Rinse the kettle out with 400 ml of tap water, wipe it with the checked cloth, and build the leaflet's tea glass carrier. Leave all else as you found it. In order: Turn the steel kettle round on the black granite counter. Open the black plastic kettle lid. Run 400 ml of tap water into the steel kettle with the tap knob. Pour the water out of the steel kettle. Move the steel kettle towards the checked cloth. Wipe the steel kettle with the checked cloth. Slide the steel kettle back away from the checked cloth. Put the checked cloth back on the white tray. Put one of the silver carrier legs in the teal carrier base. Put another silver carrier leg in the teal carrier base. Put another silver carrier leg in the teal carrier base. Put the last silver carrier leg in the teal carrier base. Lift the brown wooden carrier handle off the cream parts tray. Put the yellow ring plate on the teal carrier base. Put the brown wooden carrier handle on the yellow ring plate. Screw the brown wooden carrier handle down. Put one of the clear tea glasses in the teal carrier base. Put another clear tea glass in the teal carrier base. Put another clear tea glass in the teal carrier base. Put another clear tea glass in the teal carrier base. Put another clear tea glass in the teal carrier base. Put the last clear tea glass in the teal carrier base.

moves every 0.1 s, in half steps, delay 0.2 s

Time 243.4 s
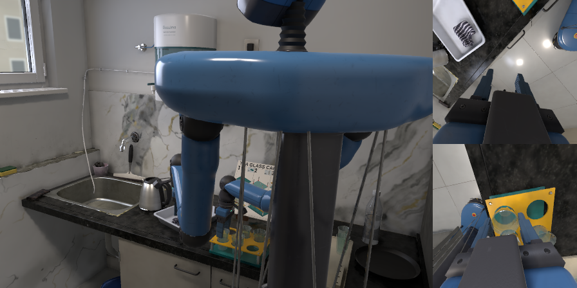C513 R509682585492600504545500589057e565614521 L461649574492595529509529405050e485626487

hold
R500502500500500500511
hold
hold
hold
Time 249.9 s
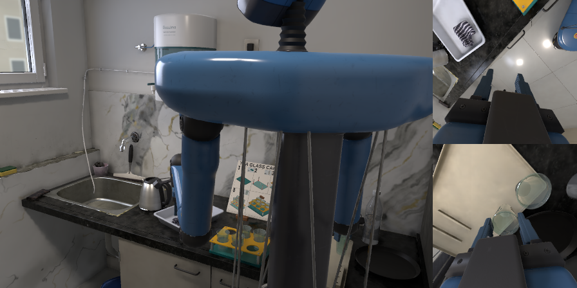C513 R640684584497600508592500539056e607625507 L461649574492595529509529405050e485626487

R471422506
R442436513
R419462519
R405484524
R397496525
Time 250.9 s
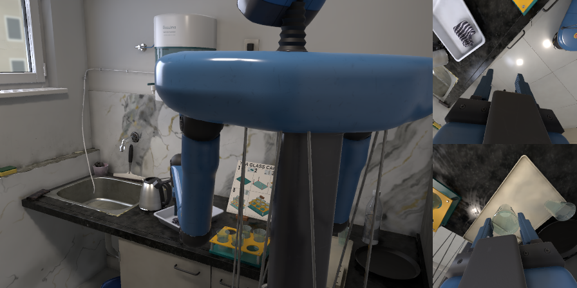C513 R603667593497600508592499539056e599625510 L461649574492595529509529405050e485626487

R396500526
R395500525
R395498525
R397498525
R397498525
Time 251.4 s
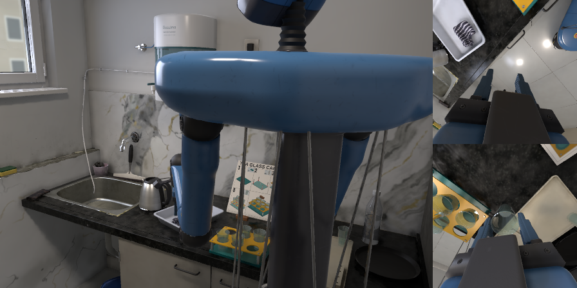C513 R571667601497600508592499539056e589621519 L461649574492595529509529405050e485626487

R396498523
R396498523
R397498525
R397496525
R398496522
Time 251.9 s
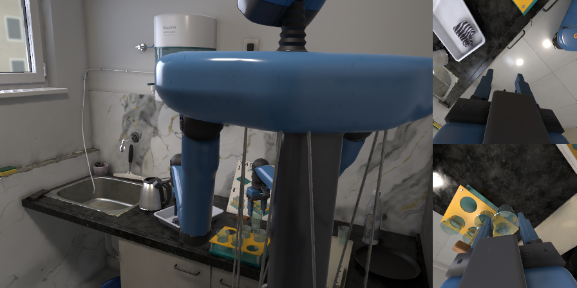C513 R545667607497600508592499539056e579615528 L461649574492595529509529405050e485626487

R408498513
R425502499
R454506468
R481508448
R496506461
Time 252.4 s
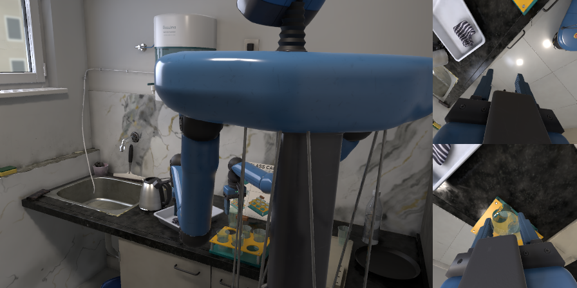C513 R520668610497600508592500539056e564604537 L461649574492595529509529405050e485626487

R501502486
hold
hold
hold
hold
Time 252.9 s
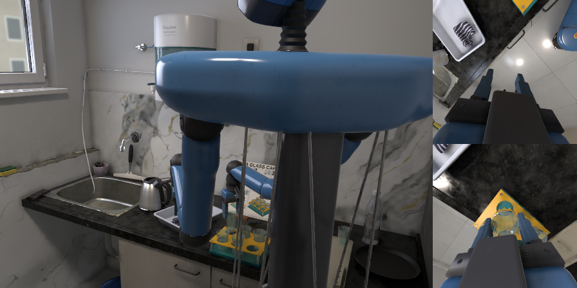C513 R519669603497600508592500539056e565609531 L461649573492595529509529405050e485626487

hold
hold
hold
R500504500
R500514500
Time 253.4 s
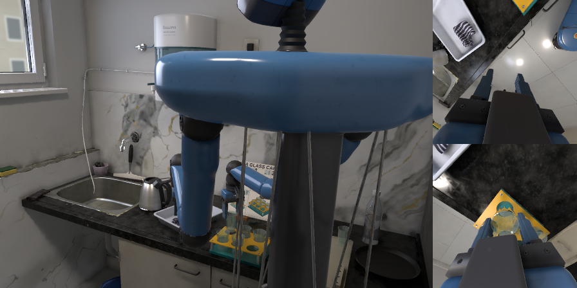C513 R519669603497600508592500539056e565609532 L461649573492595529509529405050e485626487

R499526498
R500534497
R502538499
R500538500
R500532500
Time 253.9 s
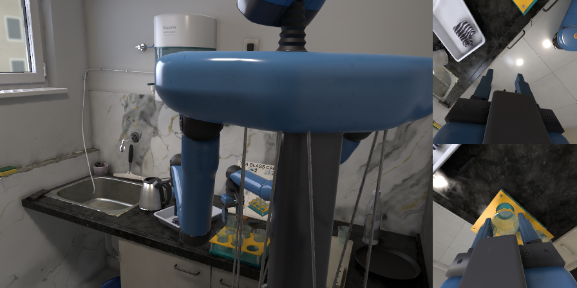C513 R519677603497600508592500539056e565608532 L461649574492595529509529405050e485626487

R500524500
R500512500
hold
hold
R500500500500500500511
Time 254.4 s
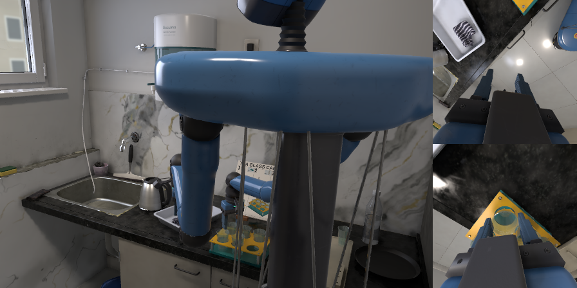C513 R519682603497600508592500539056e564607533 L461649574492595529509529405050e485626487

hold
hold
hold
hold
hold
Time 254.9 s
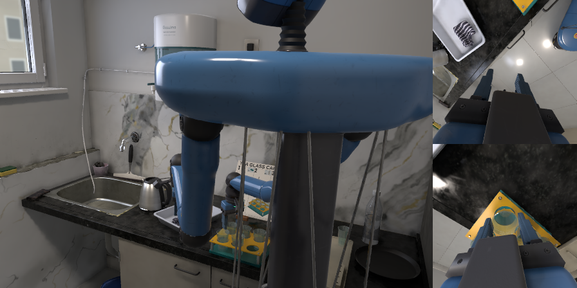C513 R519682603497600508592500539063e564607533 L461649574492595529509529405050e485626487

hold
hold
R500454497
R510416497
R547440497503500500500
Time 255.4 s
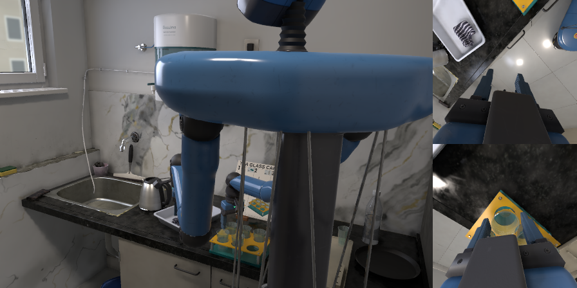C513 R519681603497600508592500539067e564607533 L461649574492595529509529405050e485626487

R588482498504500502503
R605500500505500503500
R608504500505500503500
R608504500504500502500
R606502501504500502500
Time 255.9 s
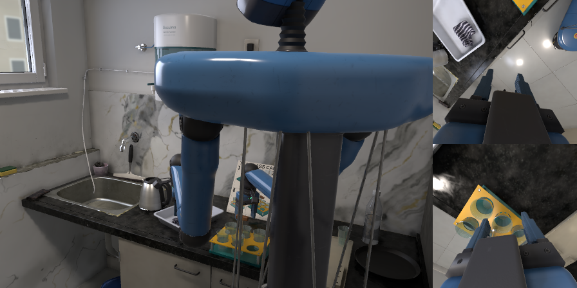C513 R538671602495599512592500539070e575616525 L461649574492595529509529405050e485626487

R603502501506500500500
R605502500506500500500
R605502500506500500500
R605502500506500500500
R605502500507500502500
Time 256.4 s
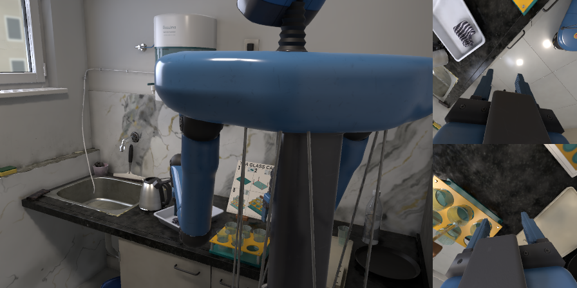C513 R568672602493598517592500539070e588622516 L461649574492595529509529405050e485626487

R605502502505500503500
R603502501504500502500
R603502501506500500500
R605502500506502500500
R605502500506502500500
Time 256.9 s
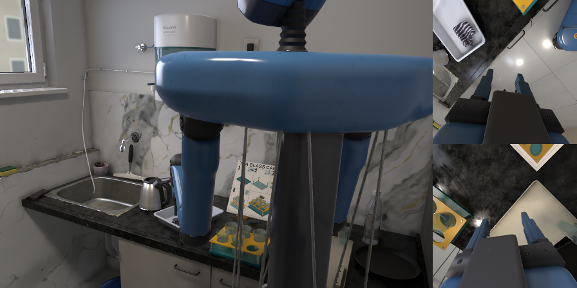C513 R597672603490597522592501540070e597624511 L461649574492595529509529405050e485626487

R605502500507500502500
R605502500
R606500501504500502500
R605500502507500502500
R603502501507500502500
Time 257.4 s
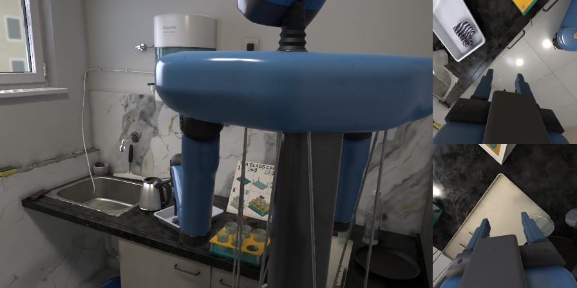C513 R626673602488595527592500540070e605624511 L461649573492595529509529405050e485626487

R597500499506502500500
R560498499
hold
hold
R497500500
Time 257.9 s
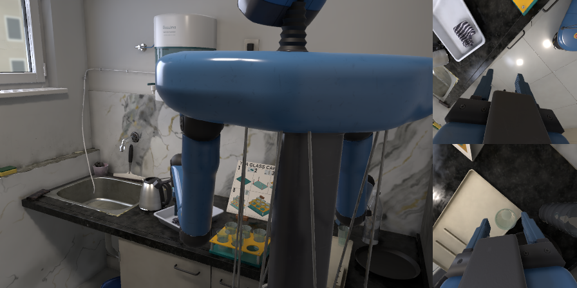C513 R649673602486594532592500539070e615621515 L462649574492595529509529405050e485626487

hold
hold
hold
R499516498
R497534497
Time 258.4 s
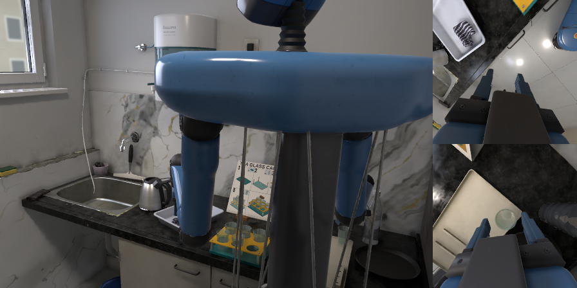C513 R649673602487594532592500539070e615621515 L461649574492595529509529405050e485626487

R497546497
R500546500
R500530500
hold
hold
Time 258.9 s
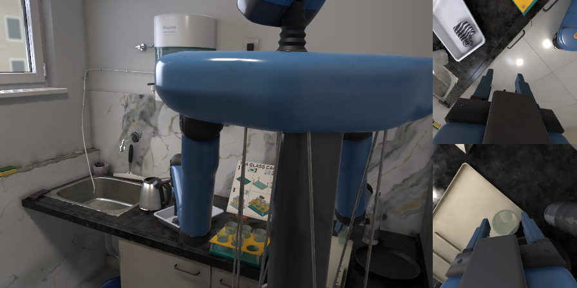C513 R648683602487594531592500539070e615621515 L461649574492595529509529405050e485626487

R500498500500500500482
hold
hold
hold
hold
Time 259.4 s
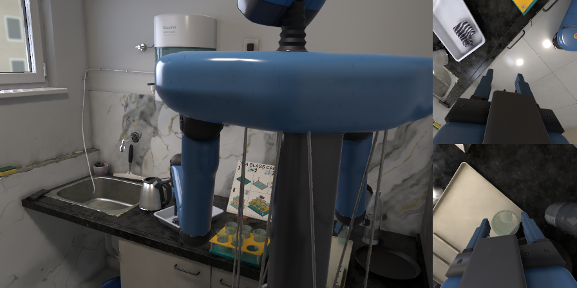C513 R648684602487594531592500539059e615621516 L461649574492595529509529405050e485626487

R499500498500500500493
hold
hold
R500462500
R496424498
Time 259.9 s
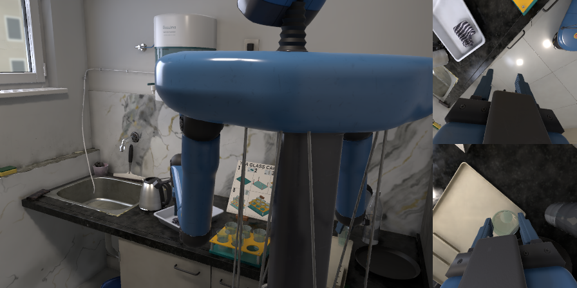C513 R648684602487594532592500539056e615621515 L461649574492595529509529405050e485626487

R472418492
R443436483
R420462474
R406484470
R397494469
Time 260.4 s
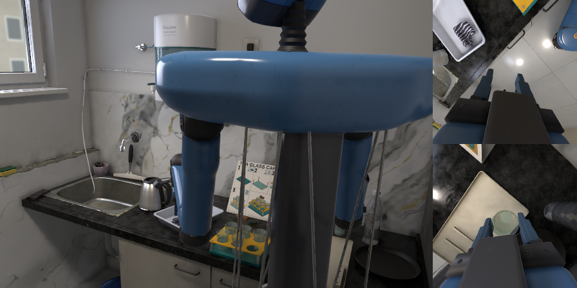C513 R640667600487594532592499539056e611623512 L461649574492595529509529405050e485626487

R397498469
R399500468
R399500468
R399498468
R397498469
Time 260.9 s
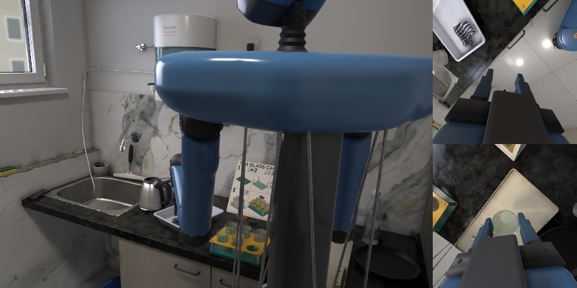C513 R612666591487594531592499539056e600627498 L461649574492595529509529405050e485626487

R397500469
R399500468
R399498468
R399498468
R397500469
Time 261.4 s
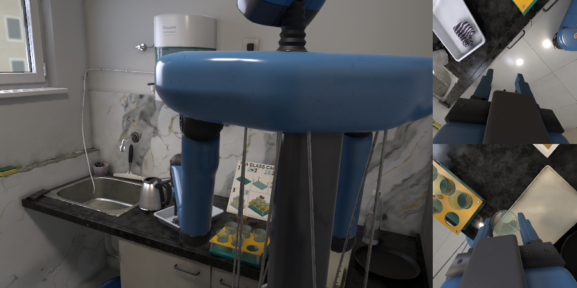C513 R583666582488594531592499539056e596628487 L461649574492595529509529405050e485626487

R396500468
R399498468
R400500470
R401508471
R411514473
